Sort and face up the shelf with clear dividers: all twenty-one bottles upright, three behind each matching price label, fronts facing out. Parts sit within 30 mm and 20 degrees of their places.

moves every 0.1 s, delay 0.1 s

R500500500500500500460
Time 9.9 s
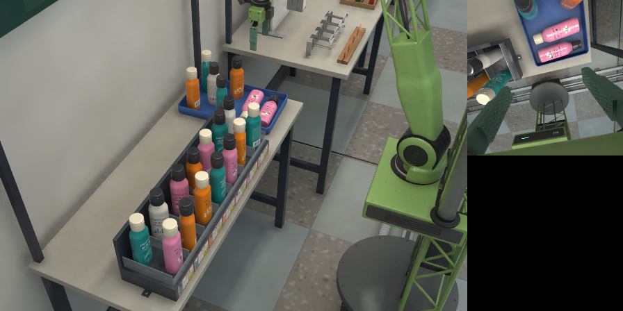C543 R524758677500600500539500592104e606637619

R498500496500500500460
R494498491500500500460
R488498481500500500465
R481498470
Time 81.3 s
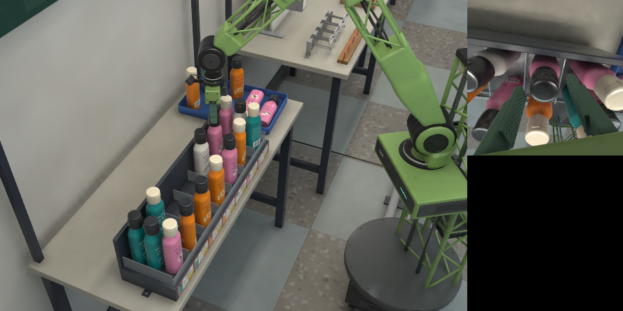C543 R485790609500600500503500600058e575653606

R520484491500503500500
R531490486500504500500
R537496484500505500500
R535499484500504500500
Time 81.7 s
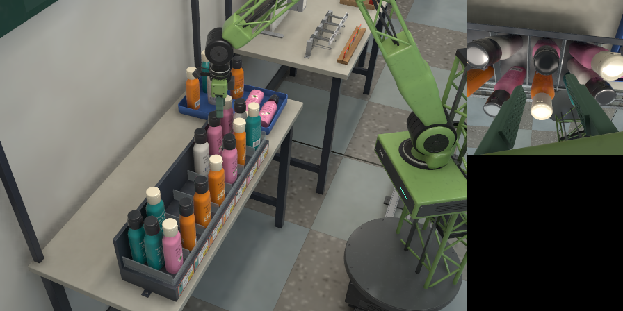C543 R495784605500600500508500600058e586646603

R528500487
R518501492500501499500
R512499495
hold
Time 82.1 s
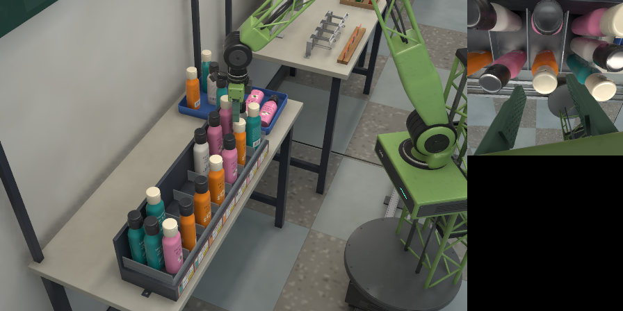C543 R505784600500600500511500599058e591643601

hold
R500501500
hold
R500501500
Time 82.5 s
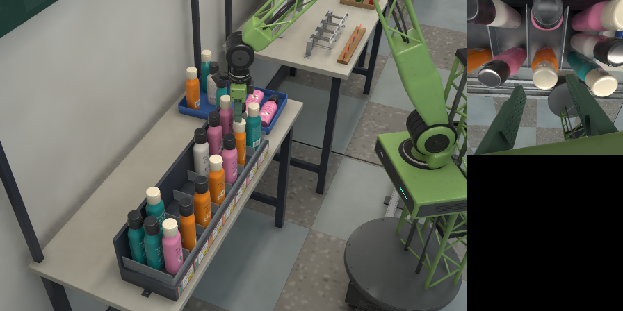C543 R507784600500600500512500599058e592643601

R500507500
R500514500
R500522500
R500526500
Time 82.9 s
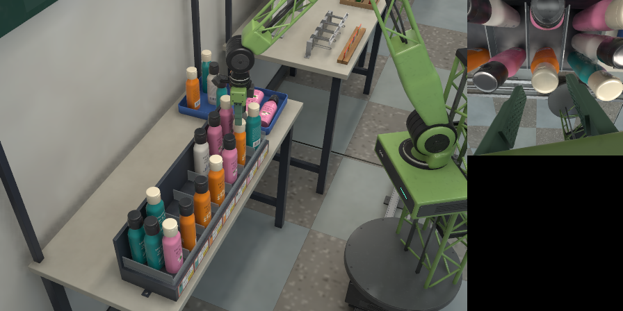C543 R507790600500600500511500599058e589645601

R500522500
R500515500
hold
R500501500
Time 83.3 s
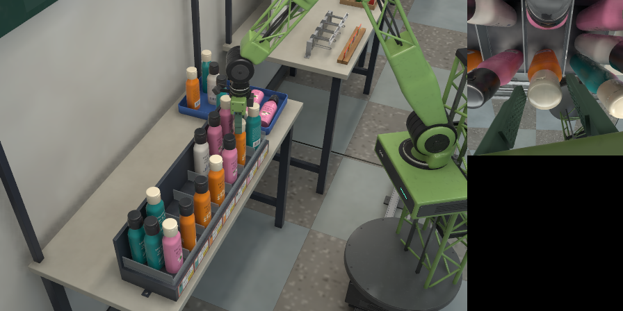C543 R507796600500600500511500599058e584647601

R500500500500500500472
hold
hold
hold
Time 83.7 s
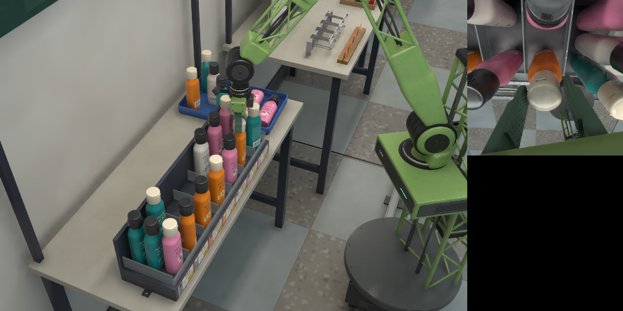C543 R507796600500600500511500599041e584647601

hold
hold
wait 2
R500492500
R500483500
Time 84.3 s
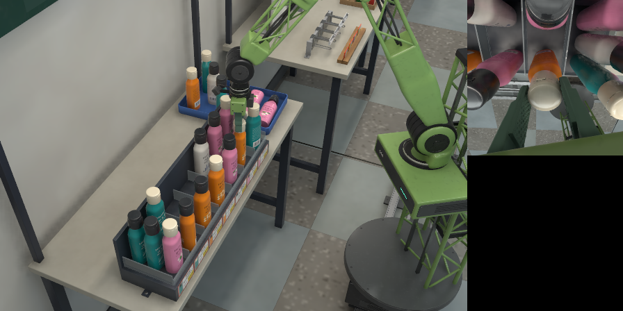C543 R507797600500600500511500599040e584647601

R500469500
R500457499500501501500
R500449499500502501500
R499446498500502500500
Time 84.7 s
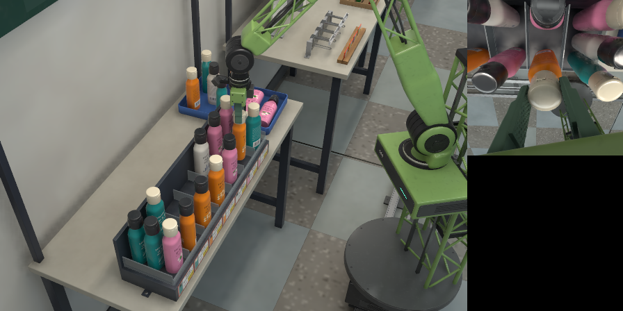C543 R506785600500600500512500599040e592643601

R497446498500503500500
R497446496500504500500
R496446495500504501500
R494450493500504501500
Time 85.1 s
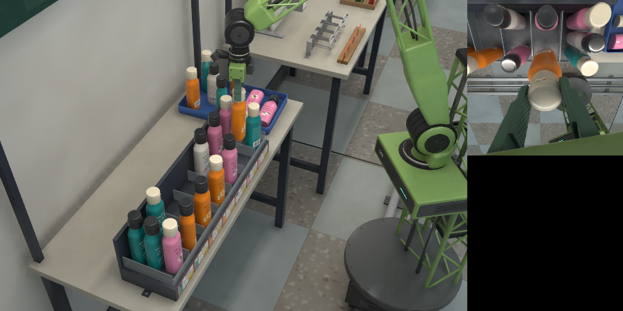C543 R506761599500600500516500599040e604638601

R493459491500503500500
R490469487500503500500
R484483480500503500500
R479493471500503500500
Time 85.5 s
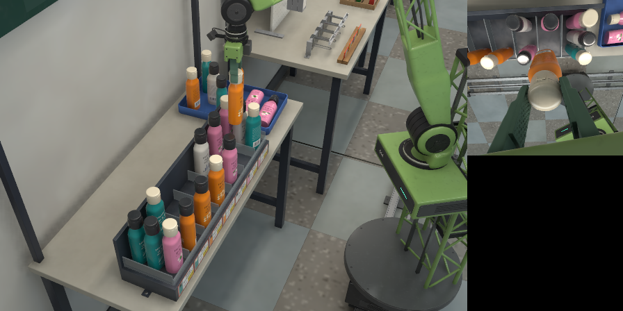C543 R503743595500600500522500598040e609636599

R473500463500503500500
R469501459500504501500
R468501457500504501500
R468503457500504500500
